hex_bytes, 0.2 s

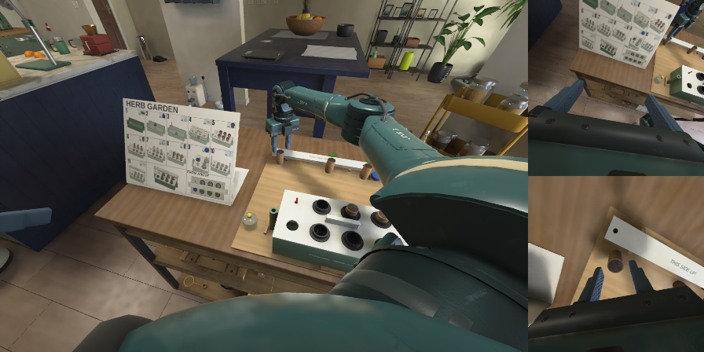R 65 446 630, 0 100 -1, 91 0 42, 46. L -352 214 159, 13 70 70, 99 -1 -17, 110. Base. Head -35 44. Camera 533, 0 69 72, 100 0 0

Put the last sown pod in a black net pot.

7F880088B81A80981C954800800800800800800000800800800800800
